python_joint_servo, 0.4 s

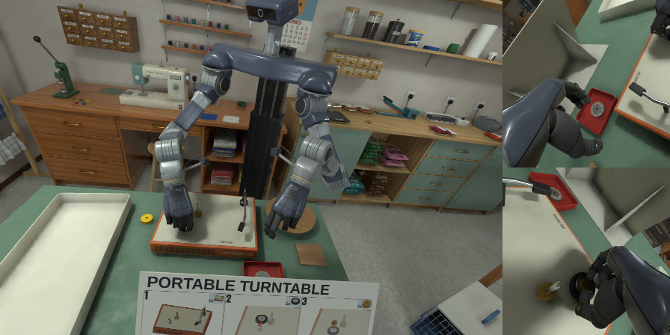R joints 16 51 -49 71 47 -70 -15, 596 -32 62, 0 0 -100, 68 73 0, 7, tips 17 31 106, 18 63 107, 6 44 69, -10 40 62, -21 39 56. L joints 47 51 -50 100 40 -90 10, 541 238 152, 0 0 -100, -98 20 0, 60, tips 15 -9 124, 24 -84 125, 6 -85 125, -10 -40 66, -22 -39 60. Torso joints 570. Base. Camera 1001 256 634, -80 -21 -56, -35 93 14
right.servo_j([0.275, 0.887, -0.848, 1.241, 0.816, -1.230, -0.268])
right.gripper.move(0.007)
right.move_thumb(0.017, 0.031, 0.106)
right.move_index(0.018, 0.063, 0.107)
right.move_middle(0.006, 0.044, 0.069)
right.move_ring(-0.010, 0.040, 0.062)
right.move_little(-0.021, 0.039, 0.056)
left.servo_j([0.812, 0.886, -0.875, 1.741, 0.706, -1.576, 0.170])
left.gripper.move(0.060)
left.move_thumb(0.015, -0.009, 0.124)
left.move_index(0.024, -0.084, 0.125)
left.move_middle(0.006, -0.085, 0.125)
left.move_ring(-0.010, -0.040, 0.066)
left.move_little(-0.022, -0.039, 0.060)
torso.move(0.570)
base.move(0.000, 0.000, 0.000)

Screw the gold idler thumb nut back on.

right.servo_j([0.094, 0.818, -0.835, 1.355, 0.138, -1.458, 0.789])
right.gripper.move(0.000)
right.move_thumb(0.018, 0.041, 0.102)
right.move_index(0.020, 0.053, 0.103)
right.move_middle(0.006, 0.044, 0.065)
right.move_ring(-0.010, 0.041, 0.057)
right.move_little(-0.021, 0.040, 0.053)
left.servo_j([0.812, 0.886, -0.875, 1.740, 0.705, -1.575, 0.170])
left.gripper.move(0.061)
left.move_middle(0.006, -0.084, 0.125)
left.move_little(-0.021, -0.039, 0.059)
base.move(0.000, 0.000, -0.001)
